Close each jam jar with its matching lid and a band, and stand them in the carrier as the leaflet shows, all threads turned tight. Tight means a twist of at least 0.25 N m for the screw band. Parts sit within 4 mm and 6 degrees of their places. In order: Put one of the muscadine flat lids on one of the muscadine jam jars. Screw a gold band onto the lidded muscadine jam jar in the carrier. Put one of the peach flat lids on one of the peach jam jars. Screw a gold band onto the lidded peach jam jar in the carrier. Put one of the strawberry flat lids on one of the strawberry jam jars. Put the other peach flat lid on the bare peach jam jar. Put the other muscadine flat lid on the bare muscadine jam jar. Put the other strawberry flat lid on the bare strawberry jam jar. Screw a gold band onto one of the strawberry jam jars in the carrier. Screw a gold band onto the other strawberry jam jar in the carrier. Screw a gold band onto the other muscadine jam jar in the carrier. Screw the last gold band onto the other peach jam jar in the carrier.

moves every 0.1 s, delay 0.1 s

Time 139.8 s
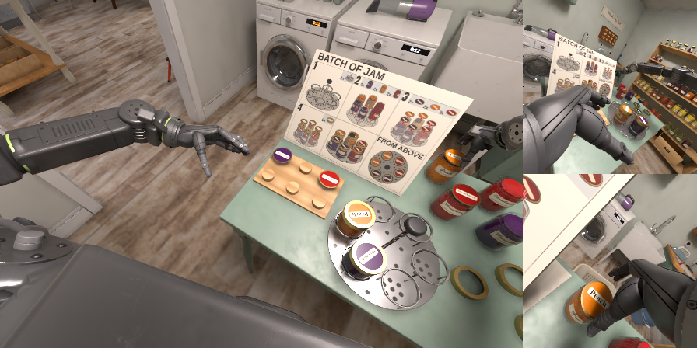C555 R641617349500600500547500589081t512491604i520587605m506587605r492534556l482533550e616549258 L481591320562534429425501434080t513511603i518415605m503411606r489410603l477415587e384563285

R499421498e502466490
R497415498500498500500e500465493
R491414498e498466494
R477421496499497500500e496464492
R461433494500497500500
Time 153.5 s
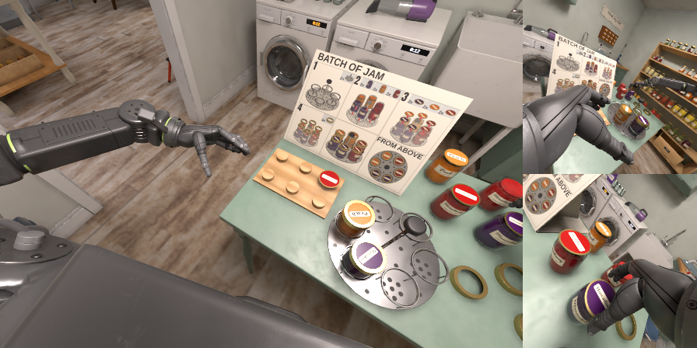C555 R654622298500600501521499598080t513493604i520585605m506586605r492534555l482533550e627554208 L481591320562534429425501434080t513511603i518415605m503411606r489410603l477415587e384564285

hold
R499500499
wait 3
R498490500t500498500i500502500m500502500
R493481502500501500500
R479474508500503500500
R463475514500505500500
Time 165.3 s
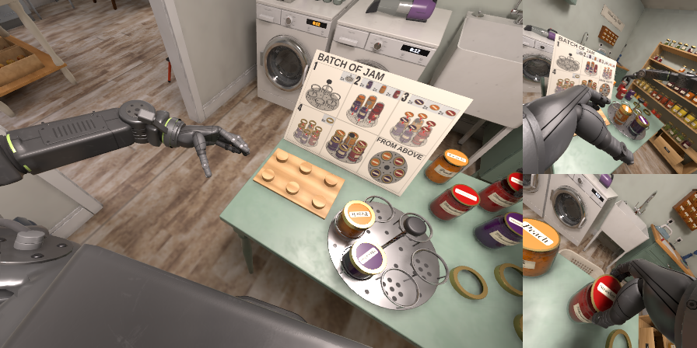C555 R668622324500600500561500579057t512504604i520575605m505572605r492534554l482533549e624552242 L481592320562534429425501434080t513511603i518415605m503411606r489410603l477415587e384564285

Rt501498500i500502500m500502500
Rt500497500i500502499m500503500
Rt500496500i500503500m500504500
Rt500492500i500508500m500512500
Rt500492500i500506501m500516500r500500501
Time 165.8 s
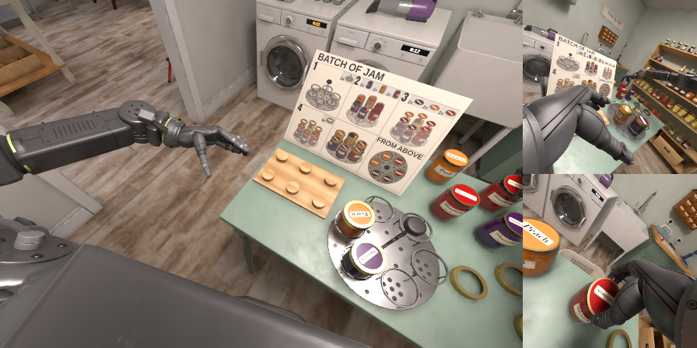C555 R668622324500600500561500579064t513501605i520578605m505575605r492534554l482533549e624552242 L481592320562534429425501434080t513511603i518415605m503411606r489410603l477415587e384564285

Rt500494500i500506500l500500501
Rm500504500
Rm500498500
R499500499
hold
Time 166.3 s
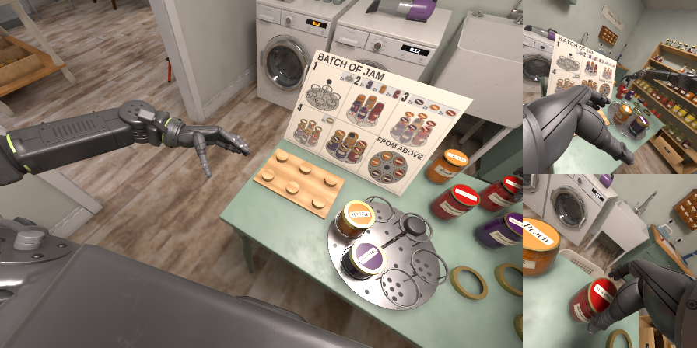C555 R668622324500600500561500579081t512493604i520586605m505588605r492534555l482533550e624552242 L481592320562534429425501434080t513511603i518415605m503411606r489410603l477415587e384564285

hold
hold
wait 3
R499489499t500498500i500502500m500502500
R499477499
R499463499e502482493 Le501502501
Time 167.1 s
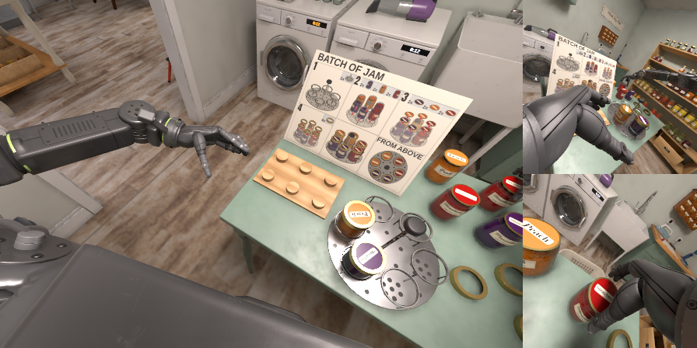C555 R668622324500600500561500579081t512493604i520586605m505586605r492534555l482533550e624552242 L481592320562534429425501434080t513511603i518415605m503411606r489410603l477415587e384564285

R499456498t500499500
R499457498
R499464498
R499476499
hold
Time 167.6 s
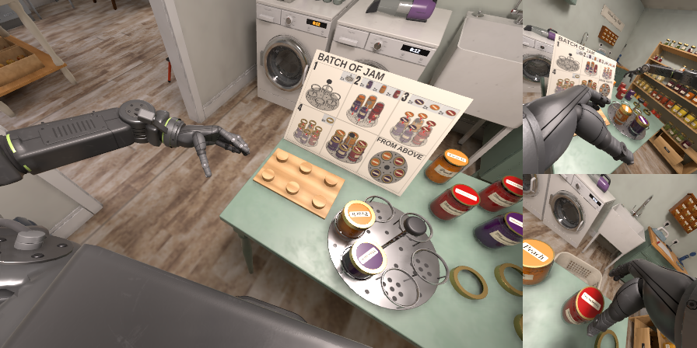C555 R668608324500600500561500579081t512491604i520588605m505588605r492534555l482533550e625545238 L481592320562534429424501434080t513511603i518415605m503411606r489410603l477415587e384564285

hold
hold
hold
hold
B502494500
B504484500
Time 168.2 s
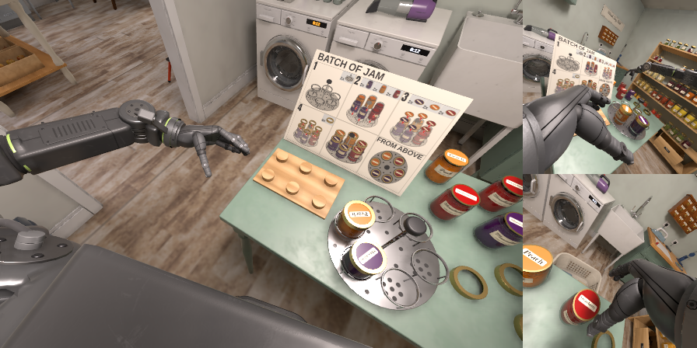C555 R668605324500600500561500579081t512491604i520588605m505588605r492534555l482533550e625544238 L481592320562534429425501434080t513511603i518415605m503411606r489410603l477415587e384564285

B508471501
R505503498500500500500 L505499498500500501500 B511460501
B514450500
B515443500
B517438501
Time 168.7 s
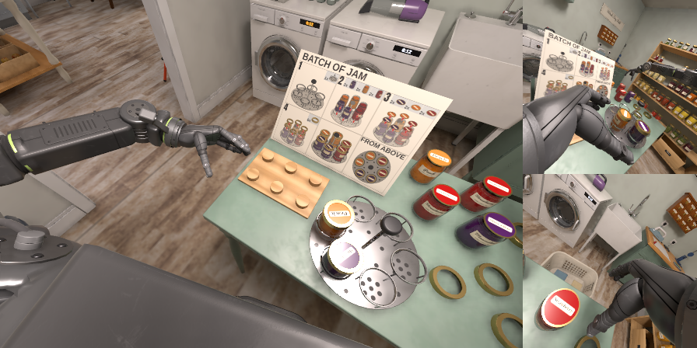C555 R668605324500600500561500579081t512491604i520588605m505588605r492534555l482533550e626545238 L482592320562534429425501434080t513511603i518415605m503411606r489410603l477415587e385564285

L499499499 B517436501
B517436501
B517438501
B516443501
B514450500
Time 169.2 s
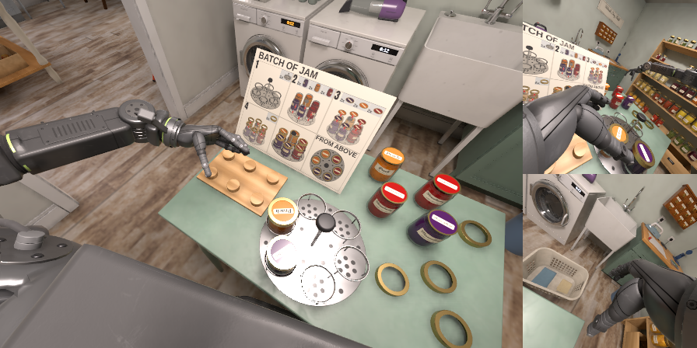C555 R668605324500600500561500579081t512491604i520588605m505588605r492534555l482533550e625544238 L481591320562535429425501434080t513511603i518415605m503411606r489410603l477415587e384564285

B511459500
B508470500
B505483500
hold
hold
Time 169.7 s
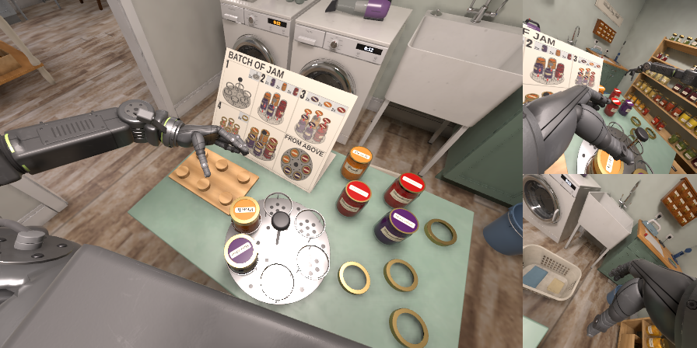C555 R667605324500600500561500579081t512491604i520588605m505588605r492534555l482533550e623544238 L480591320562535429425500434080t513511603i518415605m503411606r489410603l477415587e382563285

hold
hold
hold
hold
hold
